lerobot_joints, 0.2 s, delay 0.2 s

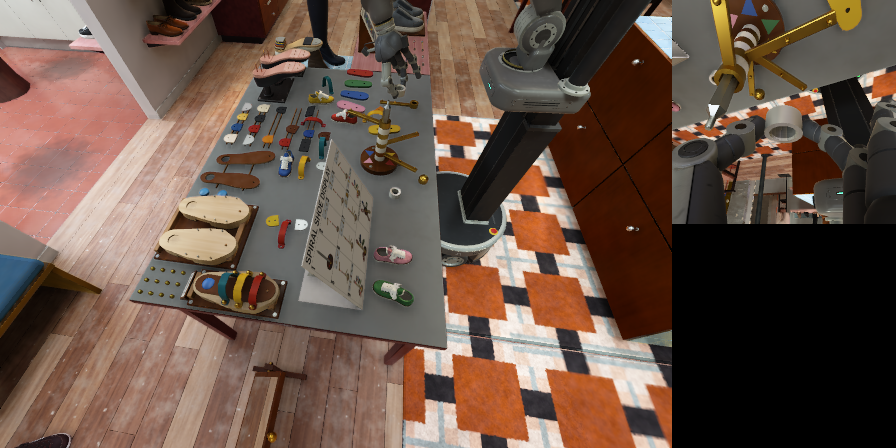R joints 5 27 12 105 -14 82 98, 481 107 290, -37 21 -90, -49 -87 0, 36, tips 0 -31 175, 30 105 172, 0 28 178, -30 95 176. Torso joints 826. Base. Camera 616 1067 858, 6 -54 -84, -100 -8 -1
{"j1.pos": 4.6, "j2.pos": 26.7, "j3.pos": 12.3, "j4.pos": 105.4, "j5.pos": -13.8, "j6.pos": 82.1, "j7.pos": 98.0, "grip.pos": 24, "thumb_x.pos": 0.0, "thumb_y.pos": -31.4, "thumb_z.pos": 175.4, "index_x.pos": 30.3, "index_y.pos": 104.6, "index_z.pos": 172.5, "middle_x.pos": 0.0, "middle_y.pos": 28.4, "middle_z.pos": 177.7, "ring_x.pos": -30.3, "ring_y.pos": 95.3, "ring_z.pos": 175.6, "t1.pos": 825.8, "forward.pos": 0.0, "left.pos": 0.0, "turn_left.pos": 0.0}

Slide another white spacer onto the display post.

{"j1.pos": -0.8, "j2.pos": 31.5, "j3.pos": 15.7, "j4.pos": 92.9, "j5.pos": -18.6, "j6.pos": 91.3, "j7.pos": 100.0, "grip.pos": 14, "thumb_x.pos": 0.0, "thumb_y.pos": -18.0, "thumb_z.pos": 171.5, "index_x.pos": 30.3, "index_y.pos": 108.1, "index_z.pos": 169.4, "middle_x.pos": 0.0, "middle_y.pos": 8.6, "middle_z.pos": 171.3, "ring_x.pos": -30.3, "ring_y.pos": 94.9, "ring_z.pos": 175.8, "t1.pos": 827.0, "forward.pos": 0.0, "left.pos": 0.0, "turn_left.pos": 0.0}
